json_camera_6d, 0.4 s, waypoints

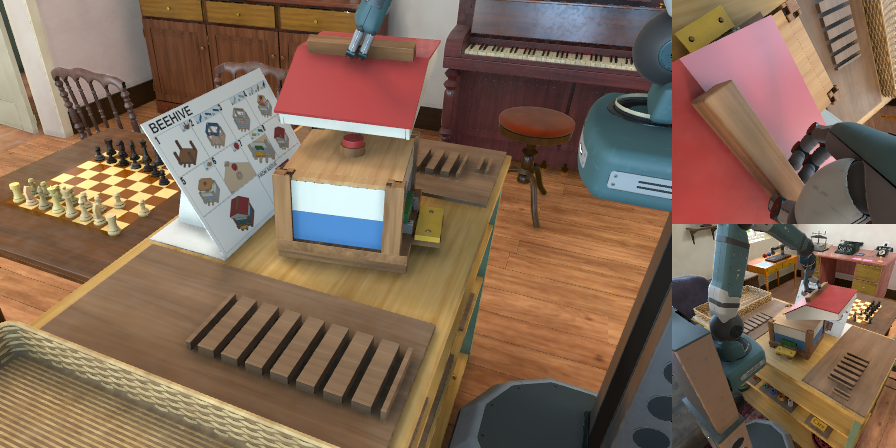R 56 -375 1045, -18 18 97, -39 89 -23, 20, tips 16 48 119, 24 82 102, 5 85 108. Base. Camera 611, 0 -85 -53
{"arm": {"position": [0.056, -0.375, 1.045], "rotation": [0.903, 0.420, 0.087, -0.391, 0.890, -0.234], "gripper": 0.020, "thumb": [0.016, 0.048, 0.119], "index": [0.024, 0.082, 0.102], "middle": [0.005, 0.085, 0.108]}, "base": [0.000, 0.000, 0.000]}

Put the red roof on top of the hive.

{"arm": {"position": [0.033, -0.275, 0.952], "rotation": [0.905, 0.407, 0.129, -0.347, 0.878, -0.330], "gripper": 0.005, "thumb": [0.023, 0.078, 0.096], "index": [0.023, 0.071, 0.100], "middle": [0.005, 0.076, 0.106]}, "base": [0.000, 0.000, 0.000]}
